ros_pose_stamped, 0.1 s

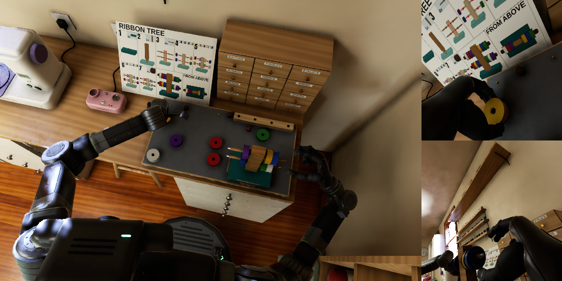R 401 -347 212, 7 100 0, 64 -4 77, 58, tips 15 10 124, 23 83 126, 6 83 125, -10 40 66, -21 39 60. L 553 149 66, -2 6 -100, -97 -24 0, 42, tips 15 -18 124, 24 -75 125, 6 -74 125, -10 -40 61, -21 -40 56. Base. Camera 77 -132 1059, 38 7 -92, 18 -98 0
right_pose: {position: {x: 0.4009, y: -0.3472, z: 0.2115}, orientation: {x: -0.262, y: -0.656, z: -0.673, w: 0.219}}
right_gripper: {position: 0.0584}
right_thumb: {thumb_x: 0.0149, thumb_y: 0.0100, thumb_z: 0.1244}
right_index: {index_x: 0.0234, index_y: 0.0834, index_z: 0.1255}
right_middle: {middle_x: 0.0063, middle_y: 0.0832, middle_z: 0.1252}
right_ring: {ring_x: -0.0099, ring_y: 0.0398, ring_z: 0.0660}
right_little: {little_x: -0.0215, little_y: 0.0387, little_z: 0.0596}
left_pose: {position: {x: 0.5526, y: 0.1488, z: 0.0662}, orientation: {x: -0.788, y: 0.615, z: 0.025, w: 0.018}}
left_gripper: {position: 0.0417}
left_thumb: {thumb_x: 0.0152, thumb_y: -0.0179, thumb_z: 0.1244}
left_index: {index_x: 0.0238, index_y: -0.0750, index_z: 0.1255}
left_middle: {middle_x: 0.0064, middle_y: -0.0742, middle_z: 0.1254}
left_ring: {ring_x: -0.0095, ring_y: -0.0400, ring_z: 0.0615}
left_little: {little_x: -0.0205, little_y: -0.0395, little_z: 0.0561}
base: {forward: 0.0000, left: 0.0000, turn_left: 0.000}

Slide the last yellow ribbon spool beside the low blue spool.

right_pose: {position: {x: 0.4007, y: -0.3471, z: 0.2115}, orientation: {x: -0.262, y: -0.656, z: -0.673, w: 0.219}}
right_gripper: {position: 0.0586}
right_thumb: {thumb_x: 0.0149, thumb_y: 0.0101, thumb_z: 0.1244}
right_index: {index_x: 0.0233, index_y: 0.0834, index_z: 0.1256}
right_middle: {middle_x: 0.0061, middle_y: 0.0830, middle_z: 0.1252}
right_ring: {ring_x: -0.0099, ring_y: 0.0398, ring_z: 0.0659}
right_little: {little_x: -0.0213, little_y: 0.0387, little_z: 0.0597}
left_pose: {position: {x: 0.5490, y: 0.1442, z: 0.1071}, orientation: {x: -0.789, y: 0.614, z: -0.004, w: -0.020}}
left_gripper: {position: 0.0272}
left_thumb: {thumb_x: 0.0174, thumb_y: -0.0473, thumb_z: 0.1165}
left_index: {index_x: 0.0218, index_y: -0.0593, index_z: 0.1224}
left_middle: {middle_x: 0.0063, middle_y: -0.0595, middle_z: 0.1212}
left_ring: {ring_x: -0.0095, ring_y: -0.0400, ring_z: 0.0594}
left_little: {little_x: -0.0205, little_y: -0.0395, little_z: 0.0544}
base: {forward: -0.0001, left: 0.0002, turn_left: 0.001}
